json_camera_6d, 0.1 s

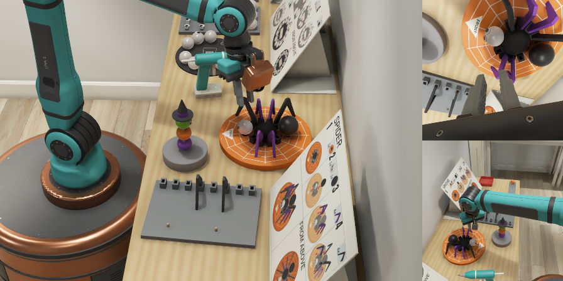R 88 -106 1789, 13 86 49, 86 -34 37, 20. Camera 2042, -3 -76 -65
{"arm": {"position": [0.088, -0.106, 1.789], "rotation": [-0.490, -0.368, 0.790, 0.861, -0.344, 0.373], "gripper": 0.020}}

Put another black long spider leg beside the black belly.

{"arm": {"position": [0.070, -0.062, 1.729], "rotation": [-0.298, -0.228, 0.927, 0.940, -0.238, 0.244], "gripper": 0.020}}
